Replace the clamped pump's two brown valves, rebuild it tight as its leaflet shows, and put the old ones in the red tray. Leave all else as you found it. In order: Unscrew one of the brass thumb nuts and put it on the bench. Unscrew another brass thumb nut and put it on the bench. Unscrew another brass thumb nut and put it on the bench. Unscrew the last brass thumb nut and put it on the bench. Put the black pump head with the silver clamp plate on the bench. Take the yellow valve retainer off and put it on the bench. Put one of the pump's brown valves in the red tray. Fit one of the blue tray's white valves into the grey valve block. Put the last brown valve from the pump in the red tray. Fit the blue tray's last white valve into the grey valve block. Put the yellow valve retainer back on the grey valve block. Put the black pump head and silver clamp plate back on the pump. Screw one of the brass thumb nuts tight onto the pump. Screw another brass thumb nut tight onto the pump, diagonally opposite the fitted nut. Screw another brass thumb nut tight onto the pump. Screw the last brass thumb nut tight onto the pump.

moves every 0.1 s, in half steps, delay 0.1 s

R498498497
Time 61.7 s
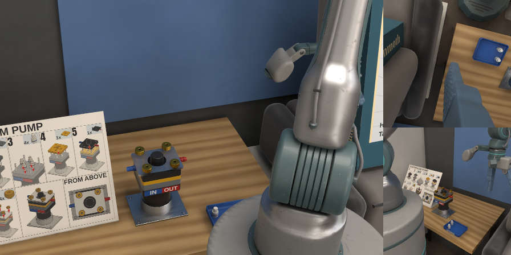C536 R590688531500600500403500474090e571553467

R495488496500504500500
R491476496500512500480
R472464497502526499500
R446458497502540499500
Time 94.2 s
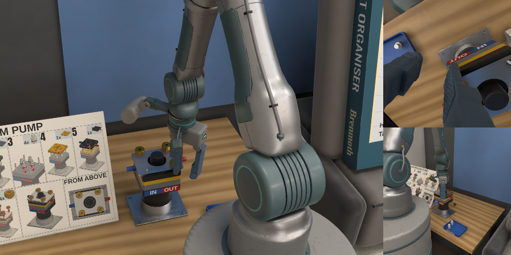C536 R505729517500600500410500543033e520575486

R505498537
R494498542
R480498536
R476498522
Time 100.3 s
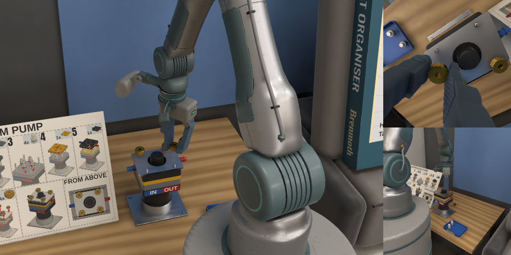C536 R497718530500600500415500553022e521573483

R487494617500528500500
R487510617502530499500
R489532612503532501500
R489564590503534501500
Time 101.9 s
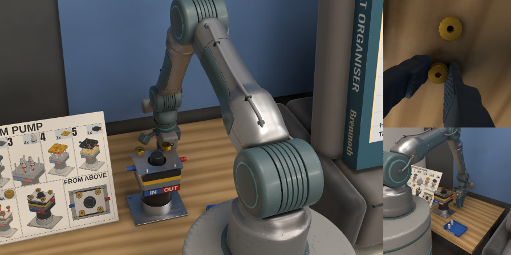C536 R492771568500600500467500594022e511624522

hold
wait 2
R501498497500500500510
R501498497500500500509
hold
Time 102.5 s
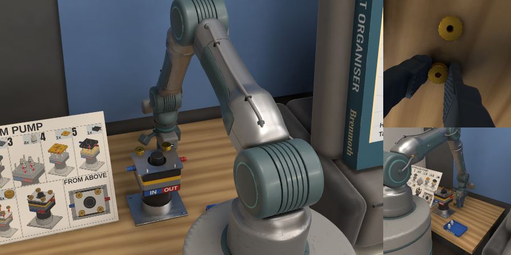C536 R492772568500600500467500594022e511624522

R502496499
hold
R501496502
R501488502
R500474500
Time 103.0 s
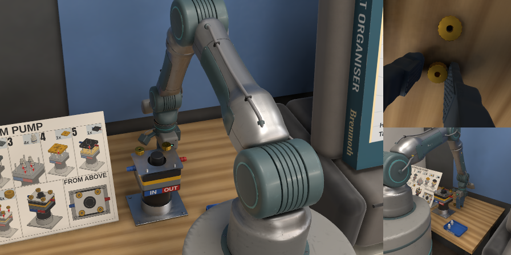C536 R492771569500600500467500594031e511624522

R501454497500494500500
R501432497500486500500
R502410499500480500500
R503390498500474500500
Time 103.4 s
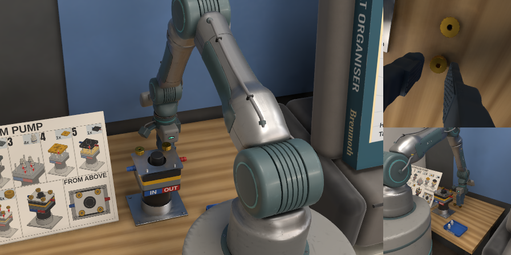C536 R492763569500600500463500593031e512617519

R502378496500472500500
R501374494500470500500
R500376486499468498500
R500380474499466498500
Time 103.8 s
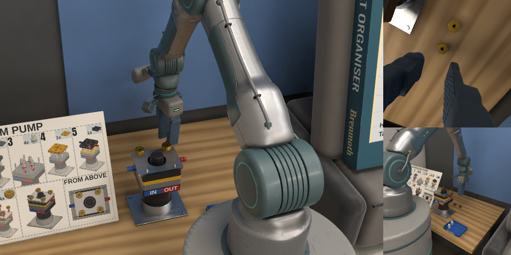C536 R492738568499600501444499583031e515600510

R499398453497466499500
R501426431497468499500
R499460413500470500500
R498488404500472500500
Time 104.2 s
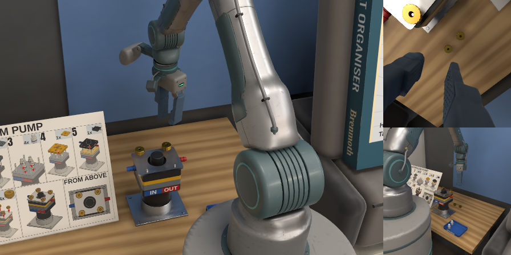C536 R492717559500600500426500567031e519584497

R497508417497476499500
R499518446497484499500
R500518474497490499500
R502510489
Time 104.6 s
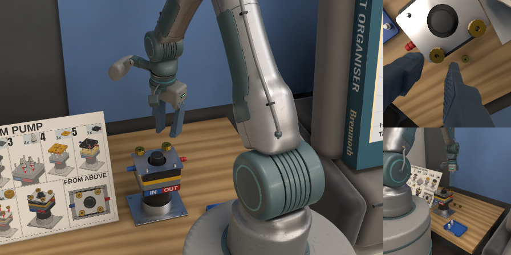C536 R491717543500600501415500553031e518578489

hold
hold
hold
R502510499
